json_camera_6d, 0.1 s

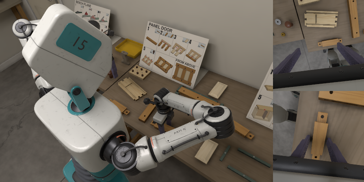R 152 195 1130, 15 66 73, 55 -67 49, 58. L -160 -111 1182, 15 67 73, 72 43 -54, 128. Base. Camera 994, -15 -66 -73
{"right": {"position": [0.152, 0.195, 1.130], "rotation": [-0.819, -0.331, 0.469, 0.554, -0.672, 0.492], "gripper": 0.058}, "left": {"position": [-0.160, -0.111, 1.182], "rotation": [0.679, -0.608, 0.411, 0.718, 0.433, -0.545], "gripper": 0.128}, "base": [0.000, 0.000, 0.000]}

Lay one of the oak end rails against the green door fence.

{"right": {"position": [0.152, 0.195, 1.130], "rotation": [-0.819, -0.331, 0.469, 0.554, -0.672, 0.492], "gripper": 0.029}, "left": {"position": [-0.160, -0.111, 1.182], "rotation": [0.679, -0.608, 0.411, 0.718, 0.433, -0.545], "gripper": 0.128}, "base": [0.000, 0.000, 0.000]}
